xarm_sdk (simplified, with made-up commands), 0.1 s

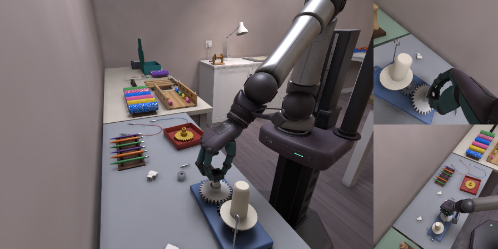R 545 57 89, 3 2 -100, 96 -28 2, 25, tips 15 26 124, 23 66 126, 6 66 125, -10 43 56, -22 41 51. Camera 858 360 435, -53 -73 -43, -81 59 -1
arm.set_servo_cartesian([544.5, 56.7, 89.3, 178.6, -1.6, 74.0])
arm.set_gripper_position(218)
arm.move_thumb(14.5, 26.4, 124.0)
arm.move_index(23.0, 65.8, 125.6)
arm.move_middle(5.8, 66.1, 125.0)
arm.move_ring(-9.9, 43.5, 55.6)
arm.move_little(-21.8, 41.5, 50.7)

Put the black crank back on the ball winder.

arm.set_servo_cartesian([542.7, 55.2, 83.5, 175.3, -4.7, 74.2])
arm.set_gripper_position(86)
arm.move_thumb(17.0, 47.1, 118.1)
arm.move_index(21.8, 54.4, 122.4)
arm.move_middle(5.5, 55.7, 121.1)
arm.move_ring(-10.0, 42.9, 55.8)
arm.move_little(-21.3, 41.0, 51.1)
